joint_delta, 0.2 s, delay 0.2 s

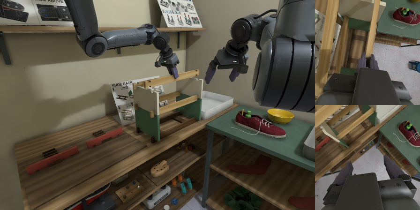R joints -29 -4 4 136 -58 -69 24, 329 -135 406, 49 28 -83, 50 -87 0, 94. L joints 29 21 -35 86 -61 -53 66, 558 101 358, 38 -23 -90, -52 -86 0, 14. Torso joints 780. Base. Camera -380 -121 565, 88 31 -37, 32 -95 -3

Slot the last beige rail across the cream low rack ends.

R501499501499497500501500 L522476476444553509458486 B500500500
